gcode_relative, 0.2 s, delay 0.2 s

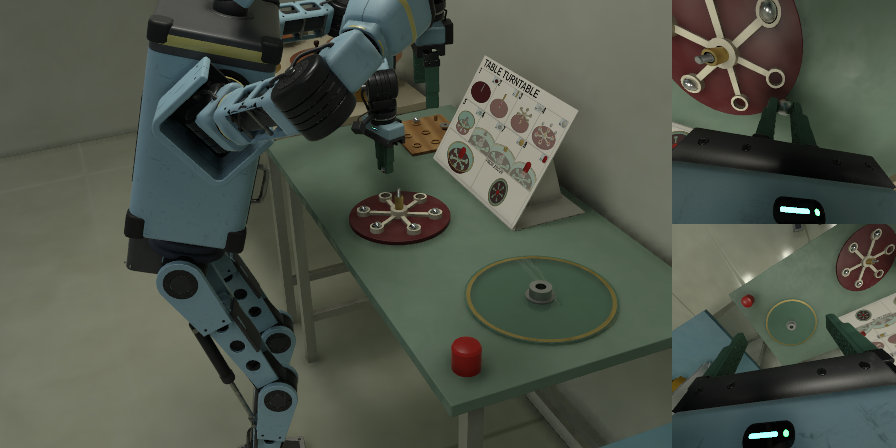R 396 -318 463, 0 0 -100, 0 100 0, 110. L 375 146 91, 1 0 -100, -47 89 -1, 20. Base. Camera 169 -1629 976, 4 86 -50, 99 -8 -7

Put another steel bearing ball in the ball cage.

T2 G91 G1 X-1.4 Y-2.8 Z0.0 A0.0 B0.0 C0.0 S0.3
